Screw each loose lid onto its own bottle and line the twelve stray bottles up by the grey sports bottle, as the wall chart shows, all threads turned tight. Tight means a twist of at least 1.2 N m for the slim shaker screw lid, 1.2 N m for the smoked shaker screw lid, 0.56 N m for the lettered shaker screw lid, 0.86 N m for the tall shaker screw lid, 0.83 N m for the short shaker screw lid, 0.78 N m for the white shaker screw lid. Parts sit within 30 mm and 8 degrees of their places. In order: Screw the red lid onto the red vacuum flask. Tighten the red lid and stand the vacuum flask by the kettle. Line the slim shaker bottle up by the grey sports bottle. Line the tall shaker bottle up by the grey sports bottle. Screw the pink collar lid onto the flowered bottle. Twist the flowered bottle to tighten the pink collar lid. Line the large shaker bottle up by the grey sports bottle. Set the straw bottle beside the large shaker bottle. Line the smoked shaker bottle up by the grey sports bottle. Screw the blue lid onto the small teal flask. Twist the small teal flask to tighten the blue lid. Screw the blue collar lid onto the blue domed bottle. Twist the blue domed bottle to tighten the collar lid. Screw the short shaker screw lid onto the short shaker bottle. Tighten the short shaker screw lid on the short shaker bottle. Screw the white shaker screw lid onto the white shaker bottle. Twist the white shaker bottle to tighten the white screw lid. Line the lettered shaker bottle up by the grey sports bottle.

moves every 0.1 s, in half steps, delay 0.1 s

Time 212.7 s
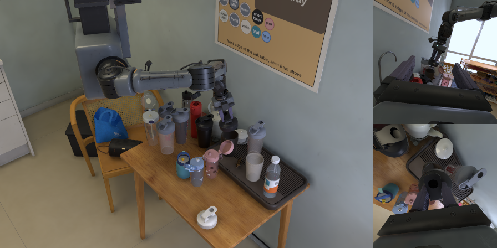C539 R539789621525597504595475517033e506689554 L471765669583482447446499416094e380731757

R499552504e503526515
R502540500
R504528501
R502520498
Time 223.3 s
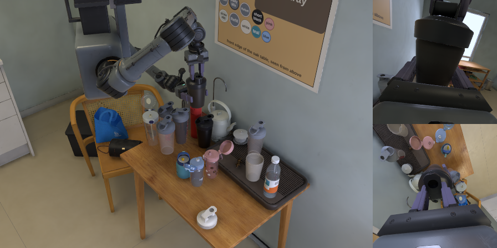C539 R502728620501600500405501467034e486642548 L506751616561482423421499438080e418763731

R498500498499522504500
R498500500
hold
hold
R498502500 L506500501500490500514
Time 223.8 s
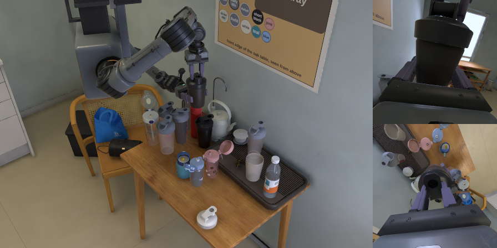C539 R502728620500600500403500474034e486642548 L506751616561482423421499438080e418763731

hold
hold
hold
hold
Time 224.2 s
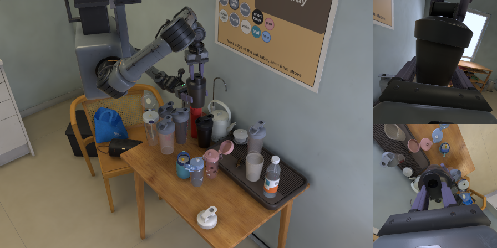C539 R502728620500600500403500474034e486642548 L506751616562482423422499437082e418763730

hold
hold
R500498500500500498500
hold
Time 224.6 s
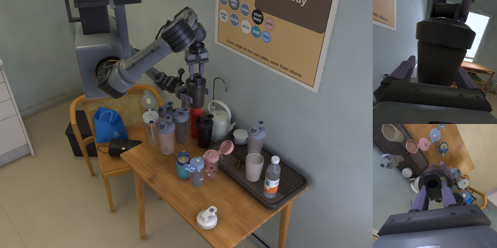C539 R502728620499600500403499477034e486642548 L507751616564482425424499435094e417764729

hold
hold
R500512498 L495502507
R501526496 L484504517
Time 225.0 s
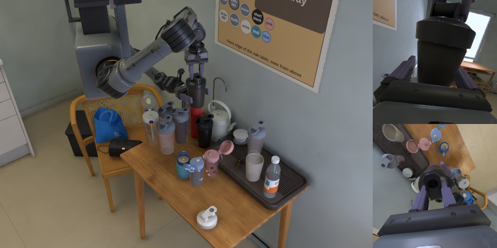C539 R502728620500600500403500477034e487643547 L506751616564482425424499435094e417764730

R500550492 L473508533
R500570488 L462510547
R501588486500502500500e527540497 L449514561
R501600484e530544502 L440518574500496500500
